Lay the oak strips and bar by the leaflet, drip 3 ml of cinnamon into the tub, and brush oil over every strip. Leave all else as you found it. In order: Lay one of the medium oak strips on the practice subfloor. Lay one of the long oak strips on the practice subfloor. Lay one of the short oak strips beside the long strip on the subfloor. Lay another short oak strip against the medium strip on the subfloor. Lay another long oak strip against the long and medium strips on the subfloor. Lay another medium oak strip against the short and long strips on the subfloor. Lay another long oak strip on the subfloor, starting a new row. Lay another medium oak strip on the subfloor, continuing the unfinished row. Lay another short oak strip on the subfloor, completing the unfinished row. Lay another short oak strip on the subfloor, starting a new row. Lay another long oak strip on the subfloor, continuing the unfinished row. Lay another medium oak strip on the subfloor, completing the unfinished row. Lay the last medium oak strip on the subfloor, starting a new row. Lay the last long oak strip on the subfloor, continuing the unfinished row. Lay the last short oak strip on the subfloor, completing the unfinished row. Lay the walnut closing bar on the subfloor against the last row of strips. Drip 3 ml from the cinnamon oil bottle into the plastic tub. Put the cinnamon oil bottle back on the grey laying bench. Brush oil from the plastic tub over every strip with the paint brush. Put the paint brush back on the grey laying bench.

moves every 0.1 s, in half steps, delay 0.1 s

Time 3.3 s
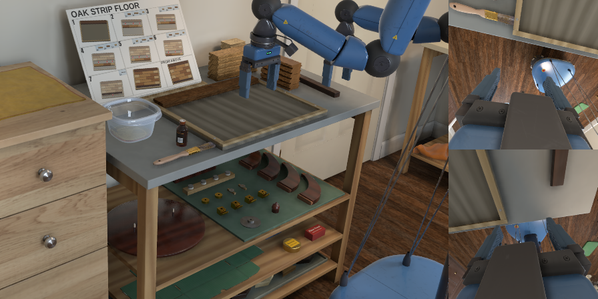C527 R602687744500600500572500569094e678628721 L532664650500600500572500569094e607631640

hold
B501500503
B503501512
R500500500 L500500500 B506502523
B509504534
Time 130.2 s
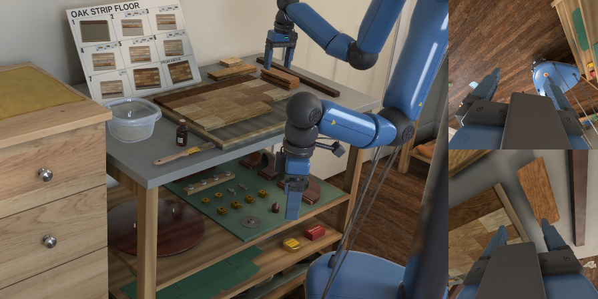C527 R557692784495600500585504553074e617658732 L550692554500600500505500600094e612659598

R523512560501468492500
R515510537501480496500
R507506519502490498500
hold
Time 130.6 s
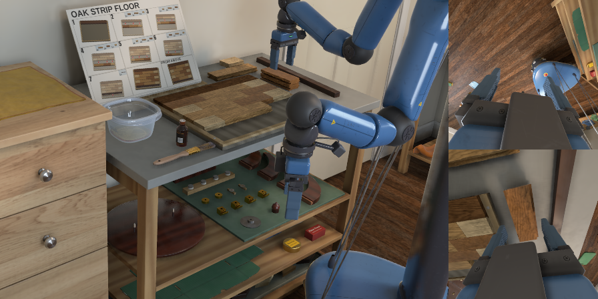C527 R561695796500600500572500570074e614656739 L550692554500600500505500600094e612659598

R500502502
hold
hold
hold
R502498500
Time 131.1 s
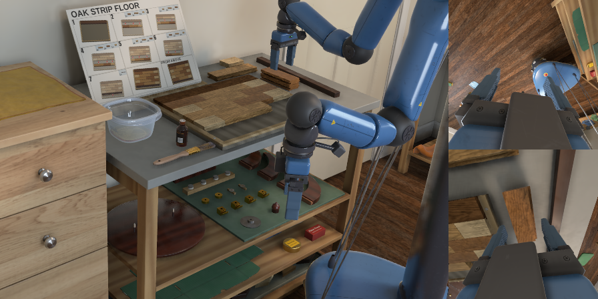C527 R561695796500600501571500570074e614656739 L550692554500600500505500600094e612659598

R502502500
R500524500
R498544500498498500491
R498546500
R500536502
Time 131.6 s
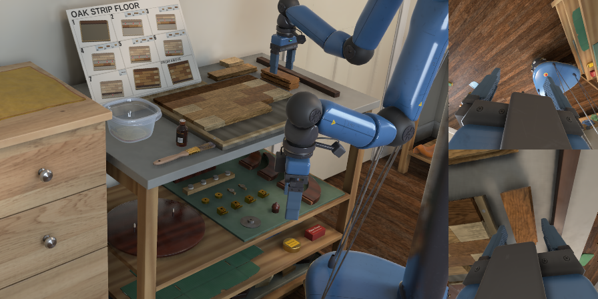C527 R561701796500600500571500570074e615657739 L550692554500600500505500600094e612659598

R500520500
hold
hold
R500498500502500500460
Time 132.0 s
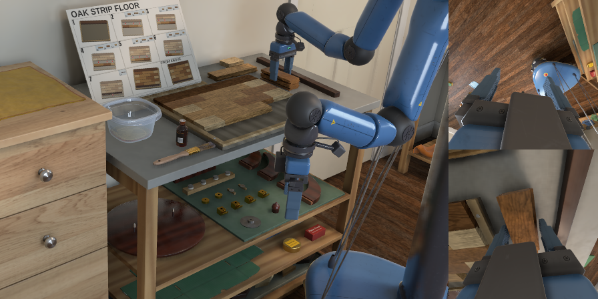C527 R561706796500600500571500571065e615657738 L550692554500600500505500600094e612659598

R500498500502500500460
R500500500500500500490
R500500500500500500490
R500500500500500500490
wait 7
R500500502
hold
hold
